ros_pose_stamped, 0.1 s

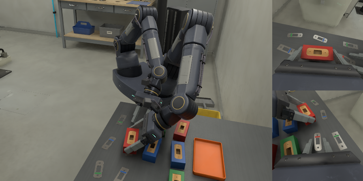R 371 340 15, 69 28 -66, 38 -93 0, 34. L 475 425 41, 52 -51 -68, -69 -72 0, 100. Camera 857 903 578, -55 -67 -49, -79 61 5
right_pose: {position: {x: 0.3707, y: 0.3400, z: 0.0155}, orientation: {x: -0.895, y: -0.176, z: -0.403, w: 0.080}}
right_gripper: {position: 0.0341}
left_pose: {position: {x: 0.4753, y: 0.4251, z: 0.0406}, orientation: {x: 0.851, y: -0.342, z: 0.368, w: 0.150}}
left_gripper: {position: 0.0998}

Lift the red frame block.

right_pose: {position: {x: 0.3706, y: 0.3397, z: 0.0149}, orientation: {x: -0.896, y: -0.172, z: -0.402, w: 0.078}}
right_gripper: {position: 0.0231}
left_pose: {position: {x: 0.4753, y: 0.4254, z: 0.0406}, orientation: {x: 0.851, y: -0.342, z: 0.368, w: 0.150}}
left_gripper: {position: 0.0928}
